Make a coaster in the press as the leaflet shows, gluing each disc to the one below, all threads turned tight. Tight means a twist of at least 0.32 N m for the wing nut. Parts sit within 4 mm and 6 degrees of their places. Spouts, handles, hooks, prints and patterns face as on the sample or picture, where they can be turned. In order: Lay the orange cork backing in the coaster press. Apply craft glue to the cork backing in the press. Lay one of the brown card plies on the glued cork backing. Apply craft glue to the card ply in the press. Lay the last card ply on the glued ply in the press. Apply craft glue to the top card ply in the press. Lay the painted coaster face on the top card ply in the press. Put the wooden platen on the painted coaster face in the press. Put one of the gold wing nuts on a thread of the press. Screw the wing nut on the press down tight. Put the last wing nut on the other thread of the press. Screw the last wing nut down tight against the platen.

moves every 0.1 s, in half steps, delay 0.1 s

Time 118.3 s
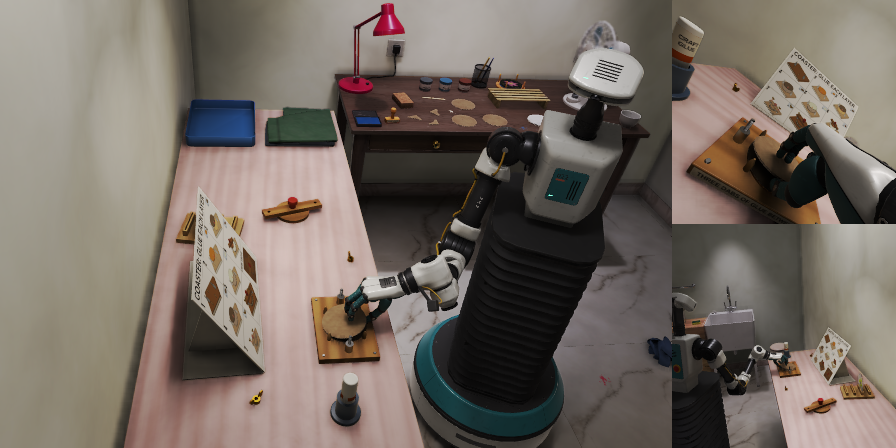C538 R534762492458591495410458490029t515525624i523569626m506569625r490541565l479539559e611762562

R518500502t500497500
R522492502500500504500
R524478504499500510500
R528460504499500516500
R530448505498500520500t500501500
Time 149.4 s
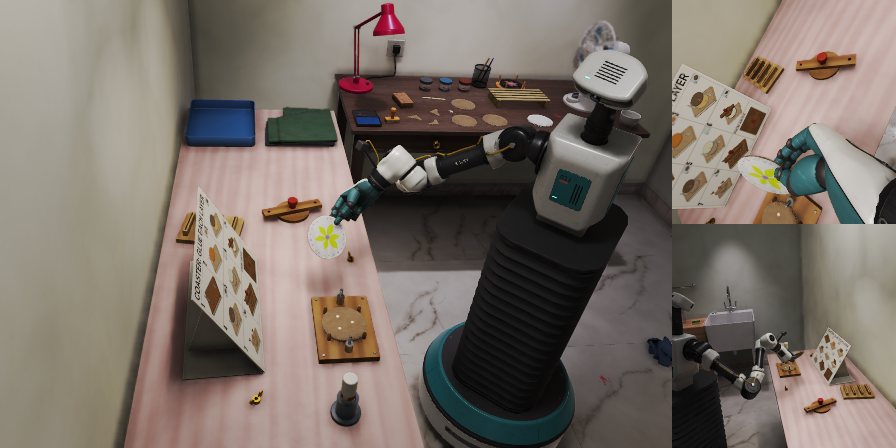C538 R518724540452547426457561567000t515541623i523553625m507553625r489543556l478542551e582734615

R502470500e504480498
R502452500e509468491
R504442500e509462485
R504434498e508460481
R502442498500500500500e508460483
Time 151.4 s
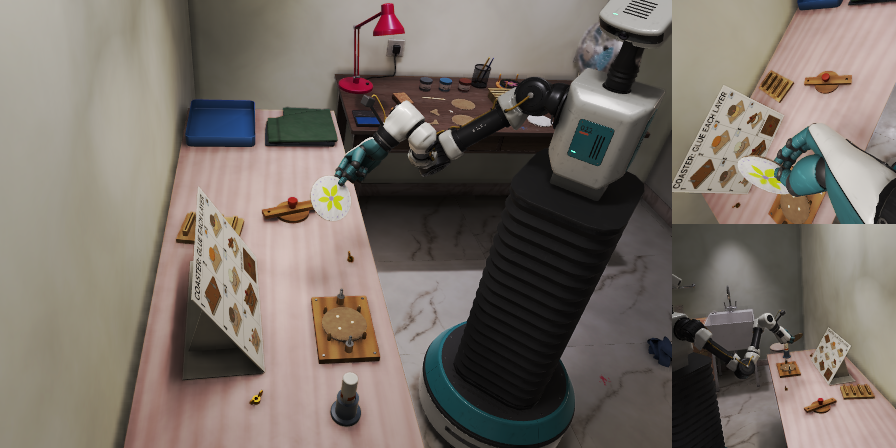C538 R518693540452547426457561566000t515541623i523553625m507553625r489543556l478542551e588709606

R502496498504496502500
R503498494508492503500
R503498490514484505500
R505500486517476508500
R505502484521470510500
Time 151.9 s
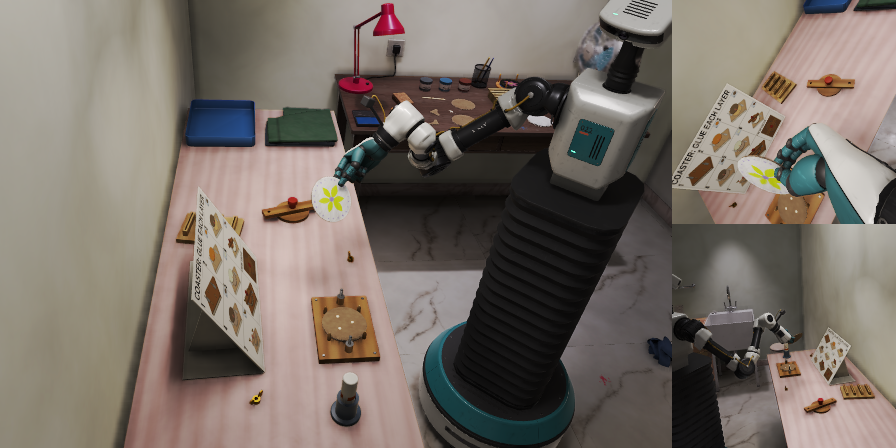C538 R518693539455550426453557567000t515541623i523553625m507553625r489543556l478542551e588709604

R506502482523468510500
R504502482525466510500
R504502482525466510500
R504502482523468510500
R506502480523468510500
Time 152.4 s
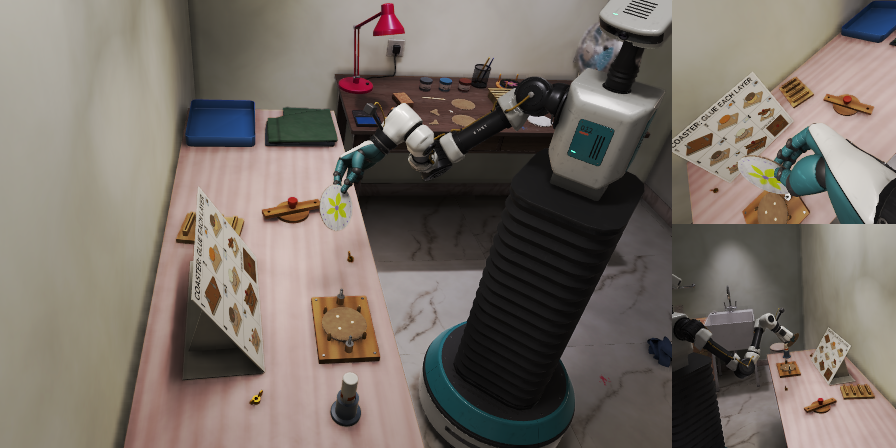C538 R519695536471562427431540561000t515541623i523553625m507553625r489543556l478542551e589710602

R506504480523466512500
R506504480523466512500
R506504480523466510500
R506502480525466510500
R506504482525466512500
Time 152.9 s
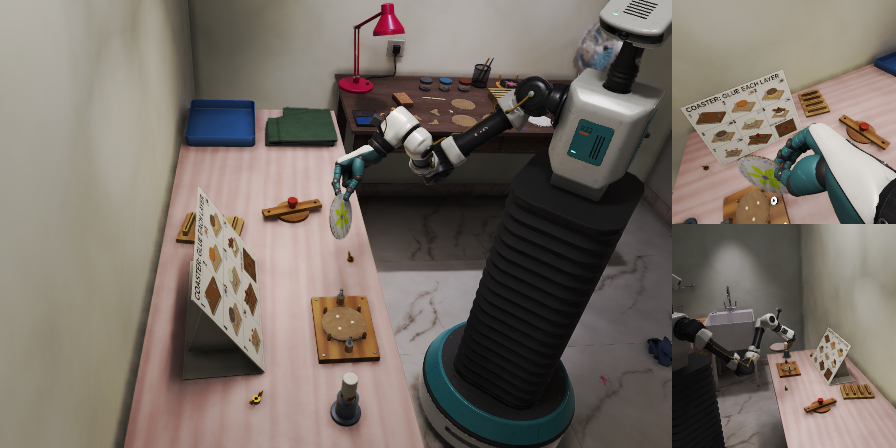C538 R520698531485574434413523544000t515541623i523553625m507552625r489543556l478542551e590711597

R508504481523466512500
R508506481523466512500
R508506481523466512500
R508506481523466512500
R508504481523468512500
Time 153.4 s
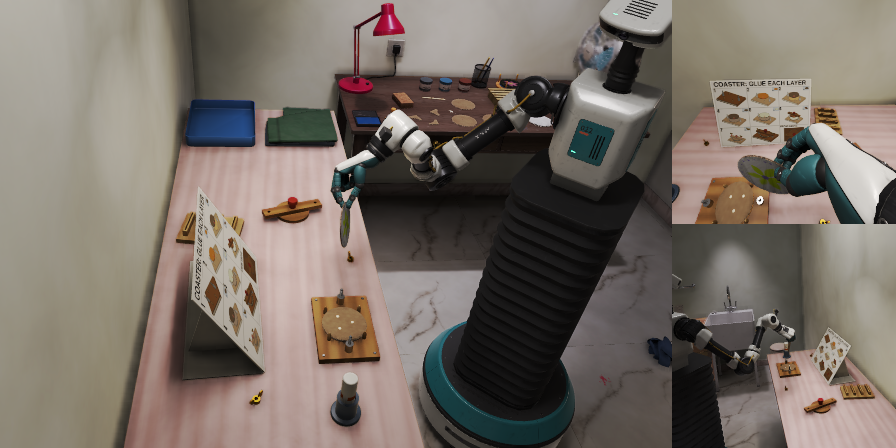C538 R521701527495585447402507520000t515541623i523553625m507552625r489543556l478542551e591712591

R508506481523468512500
R508506483523466512500t503538477i495480490m498479486
R508506483523466512500
R508506481523466512500
R510506481523466512500
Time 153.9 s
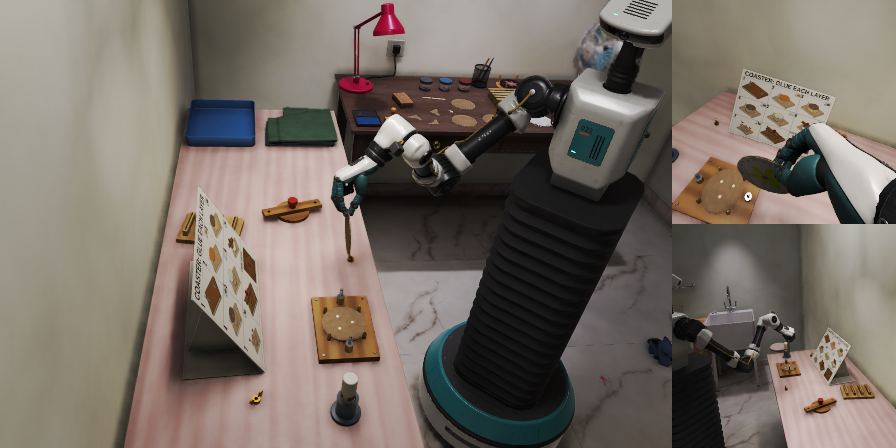C538 R523703523499593464400496492000t515541623i524553625m506553625r489543556l478542551e592712585

R510506481523466512500
R510506481523466512500
R510508481523466512500
R508508481523466512500
R508508481523464512500
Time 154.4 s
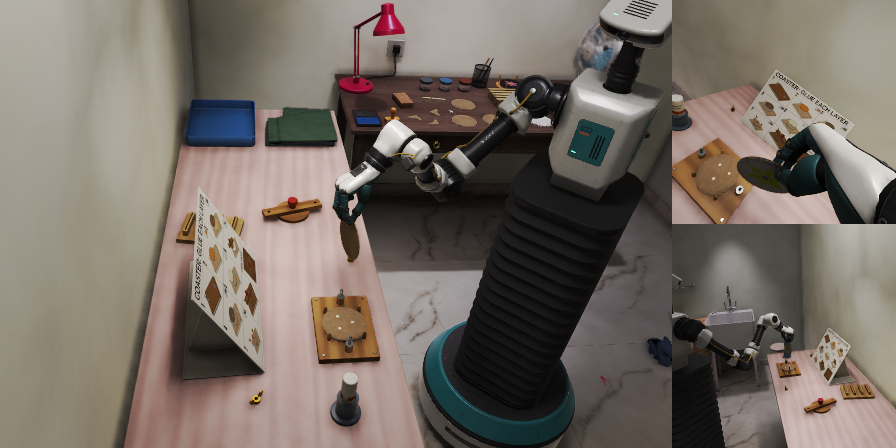C538 R524706519497598483408491463000t515541623i524552625m506553625r489543556l478542551e594712579

R510508483523466510500
R512508483523466510500
R510508483521466512500
R510508483521464512500
R510510483523466512500
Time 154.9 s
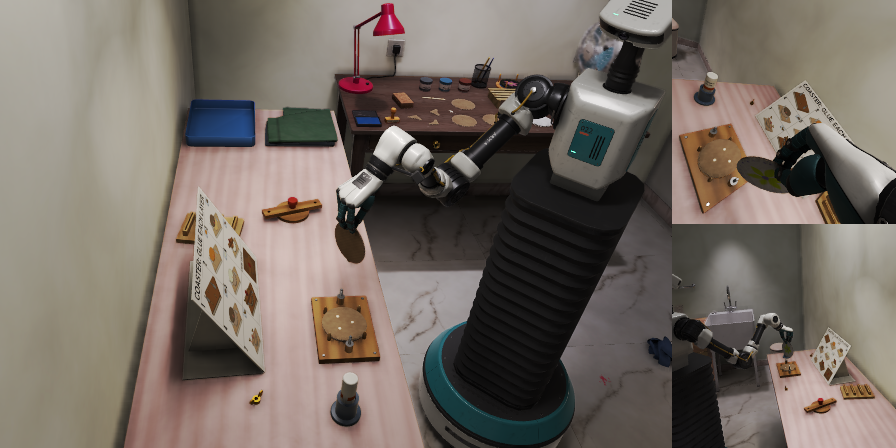C538 R525709516490600500424493436000t515541623i524552625m506553625r489543556l478542551e596711572

R509508485521468512500
R507504489513478507500
R504500496
hold
hold
